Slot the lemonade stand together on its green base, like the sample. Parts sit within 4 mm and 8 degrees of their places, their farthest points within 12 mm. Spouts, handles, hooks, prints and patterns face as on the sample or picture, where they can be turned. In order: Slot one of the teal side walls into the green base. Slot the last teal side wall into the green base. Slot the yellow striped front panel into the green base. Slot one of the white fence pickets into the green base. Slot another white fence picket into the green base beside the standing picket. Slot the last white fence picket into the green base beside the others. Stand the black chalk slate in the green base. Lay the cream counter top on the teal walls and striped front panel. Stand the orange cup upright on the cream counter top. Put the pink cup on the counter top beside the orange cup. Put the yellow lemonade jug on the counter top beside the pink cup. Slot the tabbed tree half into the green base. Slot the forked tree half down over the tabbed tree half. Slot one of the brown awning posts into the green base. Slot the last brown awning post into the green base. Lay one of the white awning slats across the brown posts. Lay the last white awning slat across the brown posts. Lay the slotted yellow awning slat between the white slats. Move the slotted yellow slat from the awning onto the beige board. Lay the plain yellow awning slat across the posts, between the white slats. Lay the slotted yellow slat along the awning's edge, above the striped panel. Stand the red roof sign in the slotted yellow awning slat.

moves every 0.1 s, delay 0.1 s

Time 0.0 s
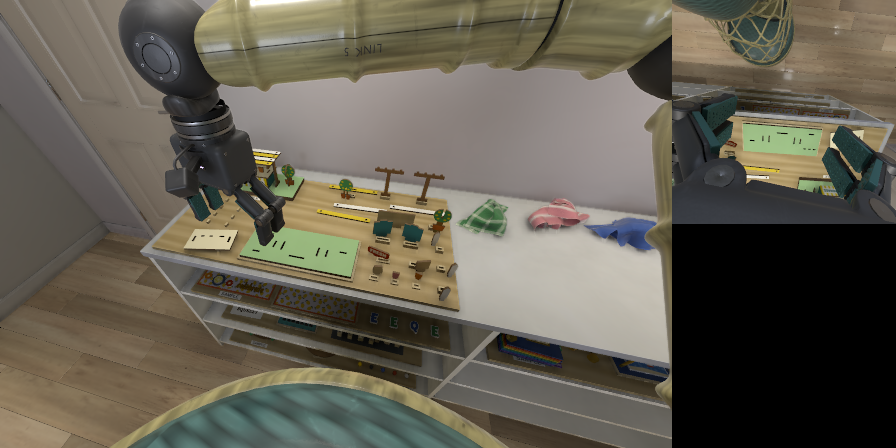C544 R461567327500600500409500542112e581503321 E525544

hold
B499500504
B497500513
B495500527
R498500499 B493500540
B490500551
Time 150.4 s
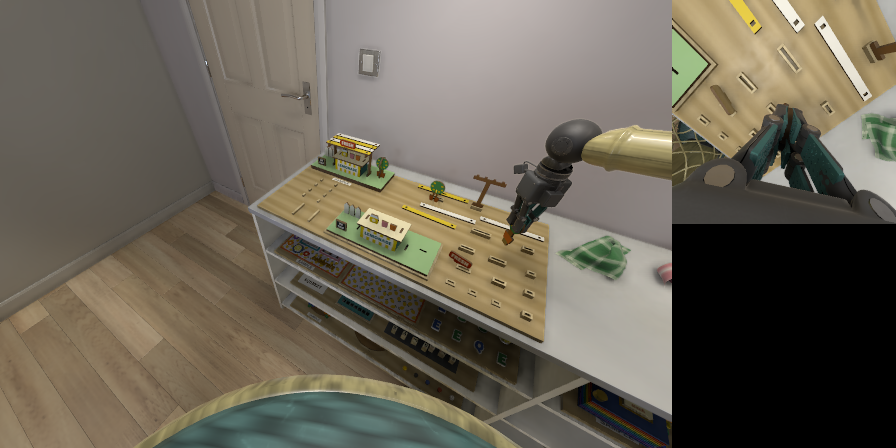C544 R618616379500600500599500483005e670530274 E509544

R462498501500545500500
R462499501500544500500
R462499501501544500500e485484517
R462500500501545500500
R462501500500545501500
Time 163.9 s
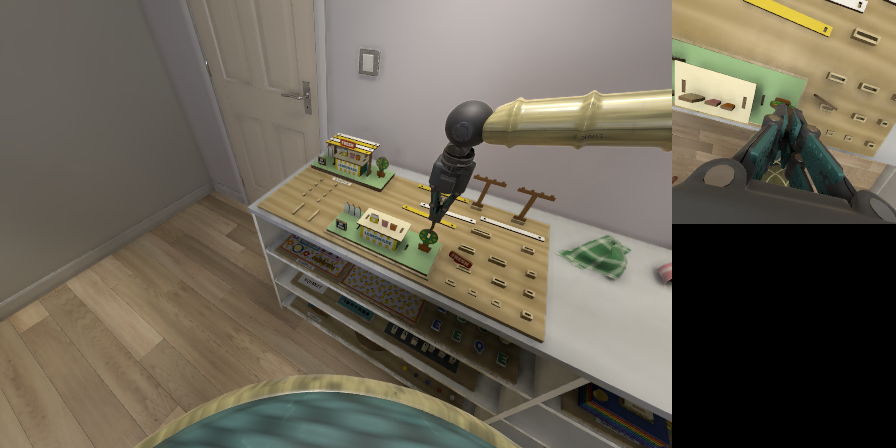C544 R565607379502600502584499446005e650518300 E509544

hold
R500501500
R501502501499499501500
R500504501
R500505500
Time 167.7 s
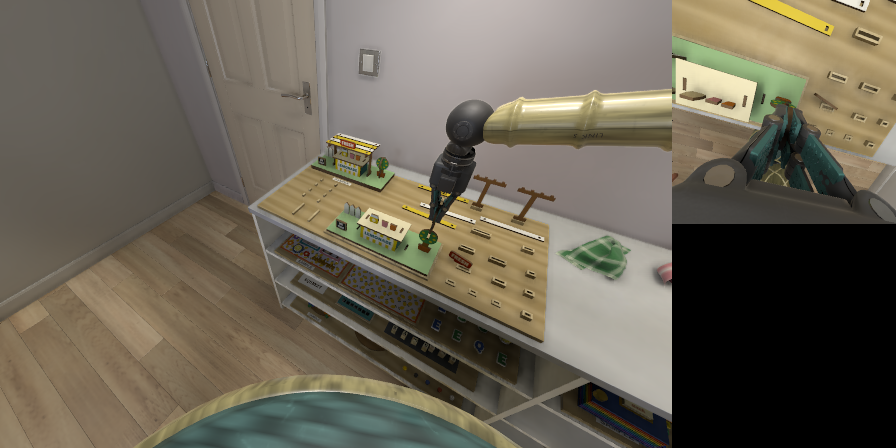C544 R565607379501600501585500447005e651518299 E509544

R499505499
hold
hold
R500500500
R500498500
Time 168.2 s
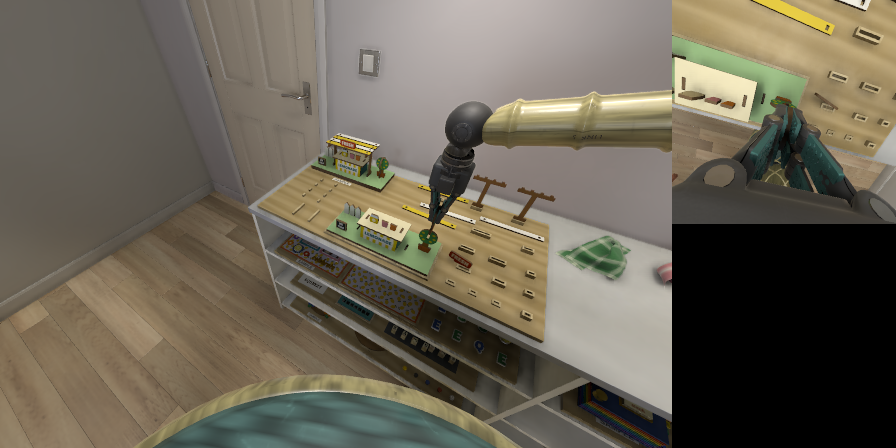C544 R565607379501600501585500447005e651518300 E509544

R500497500
hold
hold
hold
R501500502
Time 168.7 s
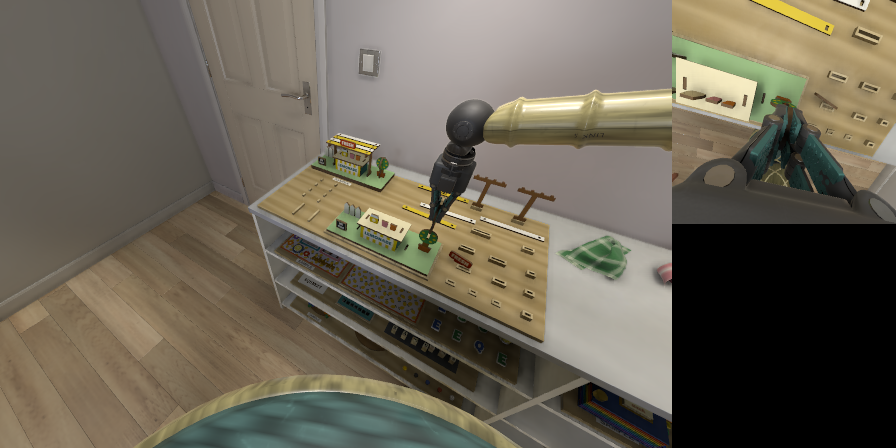C544 R565606379501600501585500447005e651518299 E509544

R502500504
hold
R500501502
R500503501
R500504500
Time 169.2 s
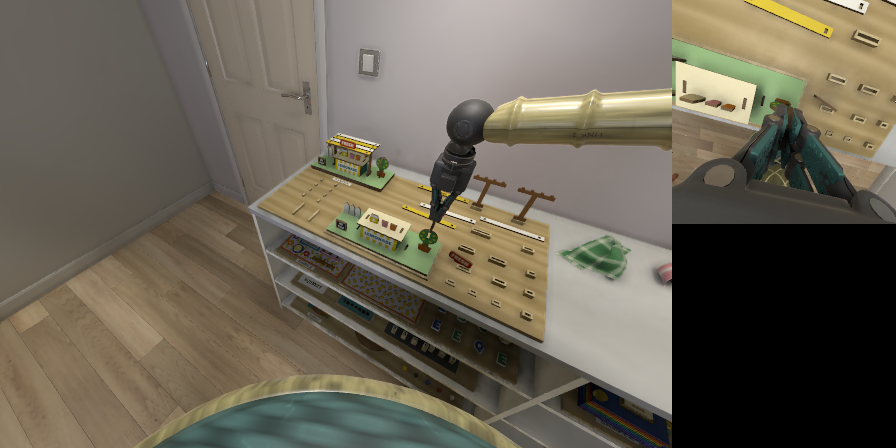C544 R566607380501600501585500447005e650518300 E509544

R500503500
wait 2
R500500500
R500498500
R499497499
R499498499
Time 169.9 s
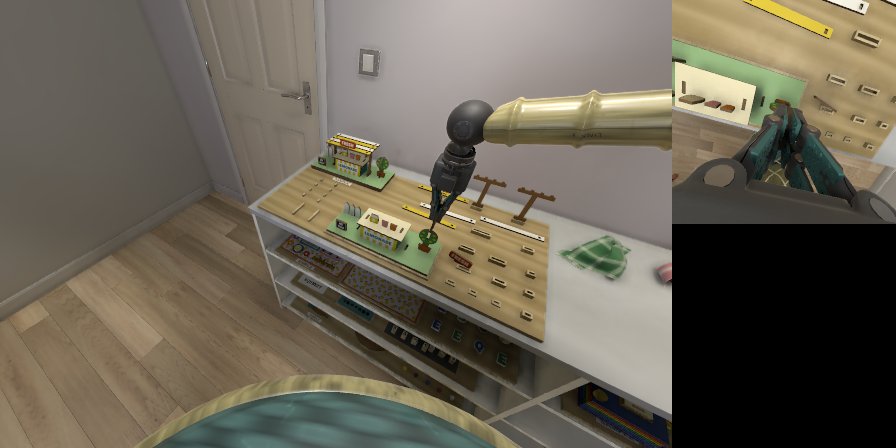C544 R566607380501600501585500447005e650518300 E509544

hold
hold
R499500499499500500500
R497500498
R497500499500500501500
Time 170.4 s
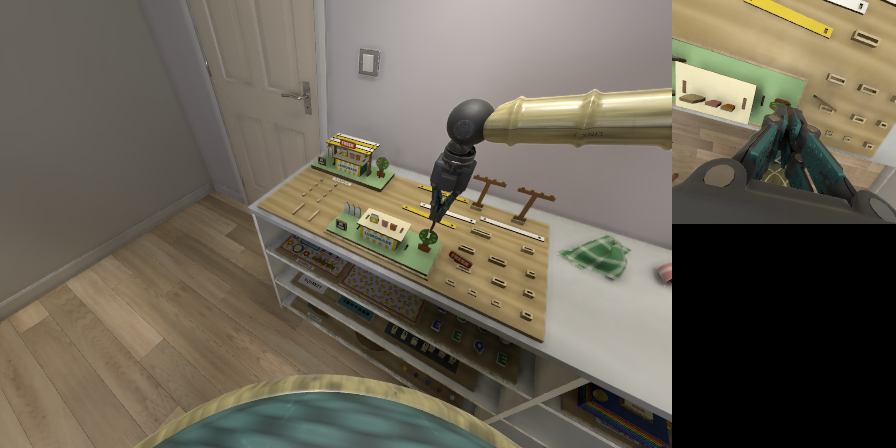C544 R566607380501600500585499447005e650518300 E509544

R498500499500500501500
hold
hold
hold
R499502500
R499505500
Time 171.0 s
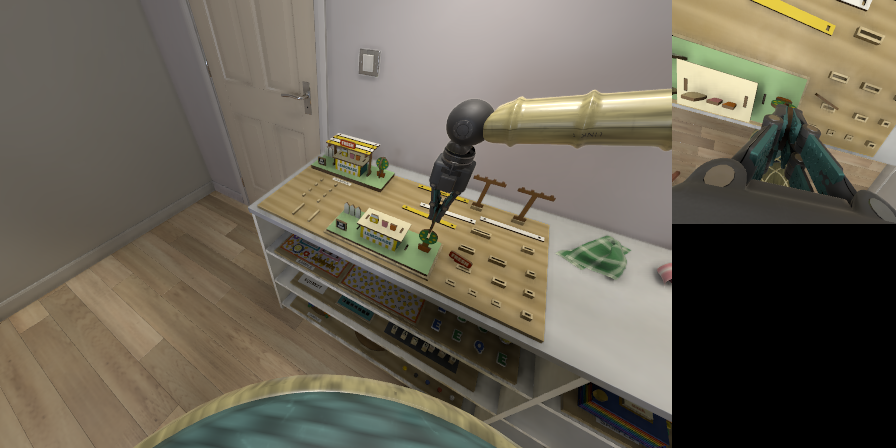C544 R565607379500600500585500447005e651518300 E509544

hold
hold
R500500500
hold
R500501500
R500504500
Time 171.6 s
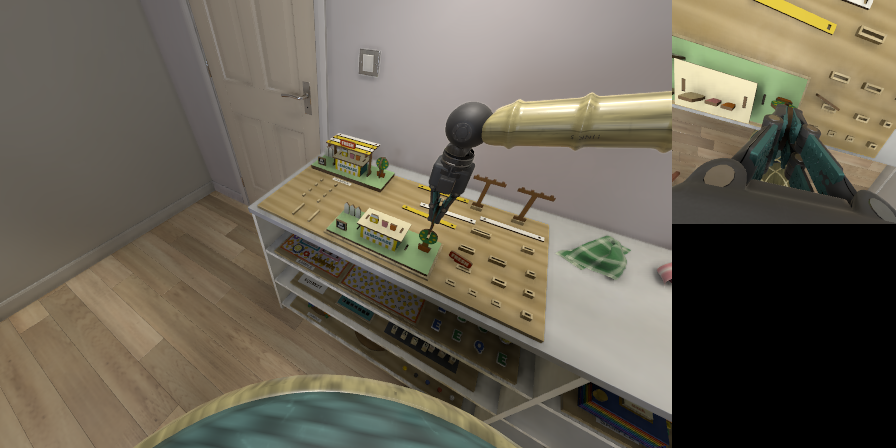C544 R565608379500600500585500447005e650519300 E509544

R499507500
R499510500e501507503
R500512500
R500513500
R500513500
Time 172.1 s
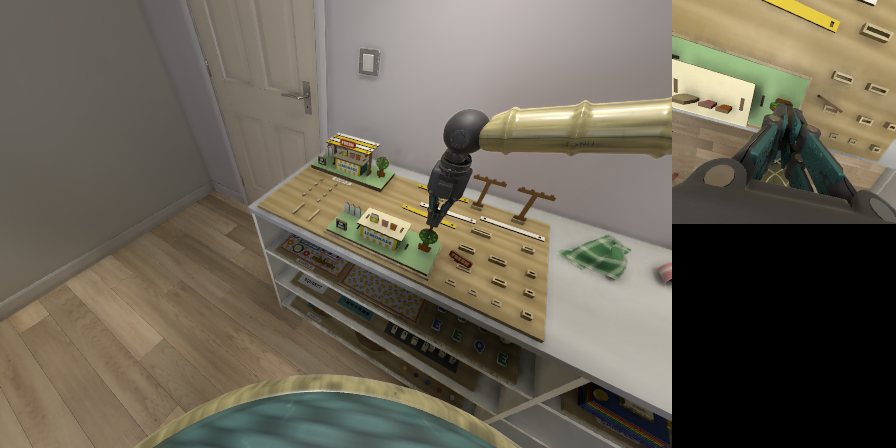C544 R565613379500600500585500447005e651521301 E509544

R499512500
R499510500
R500506500
hold
hold
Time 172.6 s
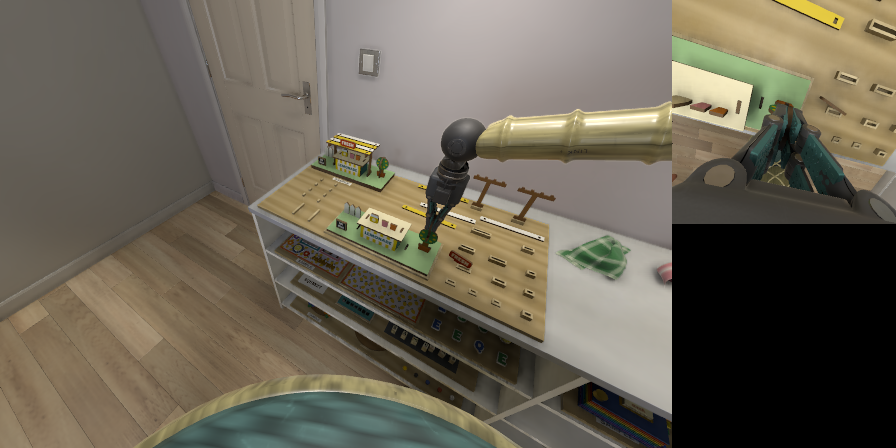C544 R565616380500600500585500447005e651522303 E509544

R500502500
R500500500499500501500
R500499501498500501500
R499499501497500501500
R499501500
R499504499
